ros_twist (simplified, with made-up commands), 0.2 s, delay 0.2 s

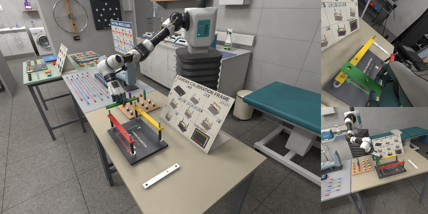R 466 -574 974, -2 0 -100, 86 50 -2, 10, tips 17 28 107, 18 63 108, 7 44 63, -10 41 58, -21 38 54. Base. Camera 1349 -420 1466, -85 6 -52, 10 99 -4

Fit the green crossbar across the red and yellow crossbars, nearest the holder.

twist: {linear: {x: -0.004, y: 0.001, z: -0.020}, angular: {x: 0.01, y: 0.00, z: 0.04}}
gripper: {position: 0.000}
thumb: {thumb_x: 0.000, thumb_y: 0.000, thumb_z: 0.000}
index: {index_x: 0.000, index_y: 0.000, index_z: 0.000}
middle: {middle_x: 0.000, middle_y: 0.000, middle_z: 0.000}
ring: {ring_x: 0.000, ring_y: 0.000, ring_z: 0.000}
little: {little_x: 0.000, little_y: 0.000, little_z: 0.000}
cmd_vel: {linear: {x: 0.000, y: 0.000}, angular: {z: 0.00}}
